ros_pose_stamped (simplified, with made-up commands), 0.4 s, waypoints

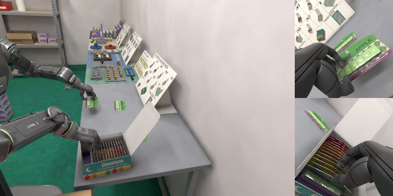R 511 -100 97, 14 3 -99, 96 22 14, 11, tips 13 26 104, 22 49 105, 5 50 105, -8 36 49, -18 34 44. L 402 340 59, 11 5 -99, -97 -21 -12, 8, tips 14 -24 91, 16 -52 92, 6 -37 54, -8 -34 49, -17 -33 44. Base. Camera 666 -661 643, 8 87 -49, 100 -5 6
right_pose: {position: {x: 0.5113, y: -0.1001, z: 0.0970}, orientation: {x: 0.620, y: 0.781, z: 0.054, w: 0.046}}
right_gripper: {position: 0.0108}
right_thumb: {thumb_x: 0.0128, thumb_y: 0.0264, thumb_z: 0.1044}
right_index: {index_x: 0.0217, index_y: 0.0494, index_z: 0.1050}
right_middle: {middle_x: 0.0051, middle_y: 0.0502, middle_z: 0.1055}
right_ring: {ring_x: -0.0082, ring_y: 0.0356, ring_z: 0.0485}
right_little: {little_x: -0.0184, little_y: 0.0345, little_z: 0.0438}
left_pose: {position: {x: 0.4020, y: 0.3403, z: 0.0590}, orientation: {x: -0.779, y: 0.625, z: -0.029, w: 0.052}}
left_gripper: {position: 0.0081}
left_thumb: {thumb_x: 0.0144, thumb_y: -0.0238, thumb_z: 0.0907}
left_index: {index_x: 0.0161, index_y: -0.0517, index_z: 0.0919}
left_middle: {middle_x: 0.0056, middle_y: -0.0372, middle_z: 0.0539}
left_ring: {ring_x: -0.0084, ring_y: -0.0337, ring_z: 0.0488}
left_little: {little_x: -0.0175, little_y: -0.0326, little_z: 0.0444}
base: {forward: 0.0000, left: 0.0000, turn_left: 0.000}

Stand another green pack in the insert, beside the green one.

right_pose: {position: {x: 0.5044, y: -0.0397, z: 0.1670}, orientation: {x: 0.618, y: 0.783, z: 0.057, w: 0.042}}
right_gripper: {position: 0.0158}
right_thumb: {thumb_x: 0.0128, thumb_y: 0.0254, thumb_z: 0.1044}
right_index: {index_x: 0.0211, index_y: 0.0536, index_z: 0.1050}
right_middle: {middle_x: 0.0057, middle_y: 0.0539, middle_z: 0.1055}
right_ring: {ring_x: -0.0082, ring_y: 0.0334, ring_z: 0.0546}
right_little: {little_x: -0.0174, little_y: 0.0335, little_z: 0.0488}
left_pose: {position: {x: 0.4399, y: 0.2982, z: 0.1190}, orientation: {x: -0.806, y: 0.518, z: -0.128, w: 0.257}}
left_gripper: {position: 0.0000}
left_thumb: {thumb_x: 0.0150, thumb_y: -0.0295, thumb_z: 0.0870}
left_index: {index_x: 0.0170, index_y: -0.0430, index_z: 0.0876}
left_middle: {middle_x: 0.0056, middle_y: -0.0382, middle_z: 0.0529}
left_ring: {ring_x: -0.0089, ring_y: -0.0339, ring_z: 0.0484}
left_little: {little_x: -0.0174, little_y: -0.0336, little_z: 0.0433}
base: {forward: 0.0002, left: 0.0002, turn_left: 0.000}
